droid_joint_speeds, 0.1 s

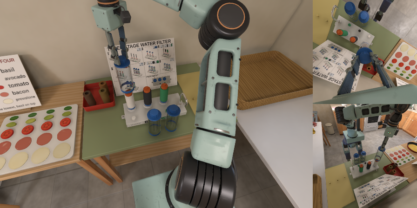R joints 33 59 101 80 -60 105 -169, 522 118 377, 0 0 -100, -69 72 0, 36. Torso joints 384. Base. Head -15 52. Camera -7 115 714, 60 -16 -78, -26 -96 0

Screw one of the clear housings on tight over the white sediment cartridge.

[0.10, 0.13, -0.10, 0.32, -0.07, -0.25, 0.10, 0.81, 0.001, 0.000, 0.000, 0.00, 0.00, 0.00]
